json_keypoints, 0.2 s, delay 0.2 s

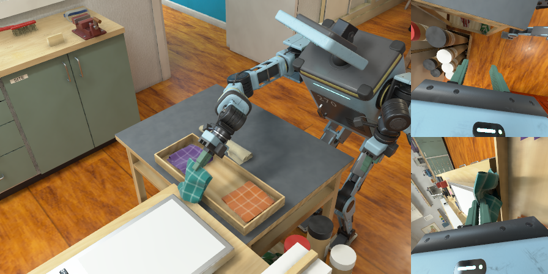R 812 -72 971, 82 0 -58, -58 0 -82, 5. L 432 330 1011, -1 -17 -99, -100 1 1, 49. Base. Camera 1403 745 1890, -48 -62 -62, -76 65 -6
{"right": {"points": [714.0, -72.4, 1040.7, 819.2, -72.0, 981.7, 804.5, -72.0, 961.0]}, "left": {"points": [432.7, 350.3, 1129.2, 397.3, 329.9, 1011.2, 466.6, 329.3, 1010.8]}, "base": [0.0, 0.0, 0.000]}

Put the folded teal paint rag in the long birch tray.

{"right": {"points": [695.7, -72.4, 1024.1, 799.8, -72.0, 963.1, 784.6, -71.9, 942.6]}, "left": {"points": [432.6, 350.3, 1129.3, 397.1, 329.9, 1011.3, 466.5, 329.4, 1010.9]}}
